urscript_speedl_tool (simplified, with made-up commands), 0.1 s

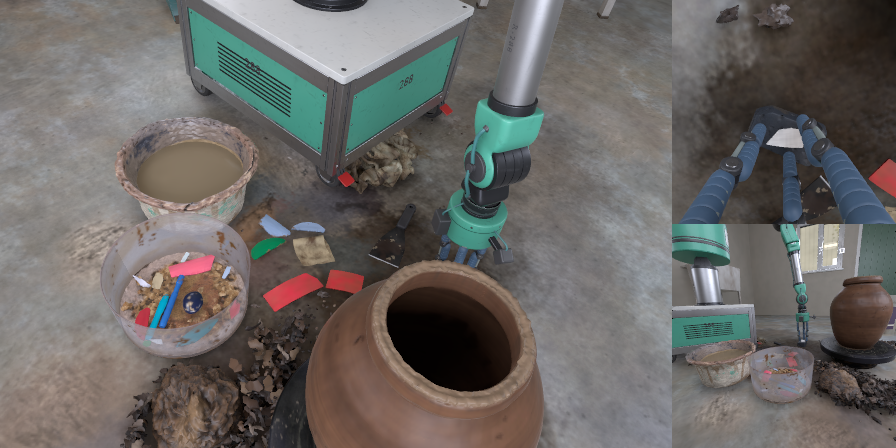R 313 805 595, 2 100 -5, -38 -4 -93, 46. Camera 855, 7 74 66, 100 -10 0

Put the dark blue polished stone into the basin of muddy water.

speedl(in_tool([-0.027, 0.047, -0.157, -0.26, 0.26, 0.04]), a=5)
rq_move(163)
